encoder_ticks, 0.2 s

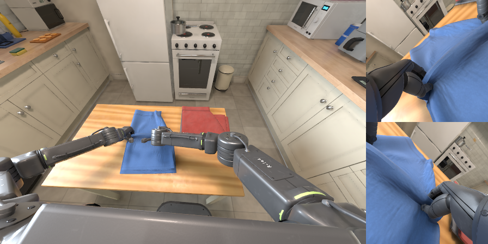R joints 56 -7 -95 68 19 -71 87, 491 149 15, 2 1 -100, 100 7 2, 2, tips 15 36 102, 16 51 105, 4 50 105, -11 47 103, -23 47 92. L joints 33 67 -68 104 23 -42 66, 478 333 15, 2 0 -100, -100 -6 -2, 3, tips 14 -34 102, 17 -51 105, 4 -49 105, -11 -46 103, -23 -45 92. Torso joints 739. Base. Head 4 52. Camera 126 6 643, 61 4 -79, 7 -100 0
2683,1971,963,2822,2264,1241,3038,2,15,36,102,16,51,105,4,50,105,-11,47,103,-23,47,92,2426,2808,1275,3227,2307,1570,2801,3,14,-34,102,17,-51,105,4,-49,105,-11,-46,103,-23,-45,92,739,0,0,2048,2092,2639

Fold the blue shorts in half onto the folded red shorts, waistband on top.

2687,1975,967,2831,2270,1232,3036,0,19,71,77,17,27,94,4,38,99,-10,45,102,-23,47,92,2431,2813,1275,3233,2319,1563,2795,0,20,-71,77,17,-25,93,4,-37,99,-10,-44,102,-23,-46,92,739,0,0,2048,2091,2640
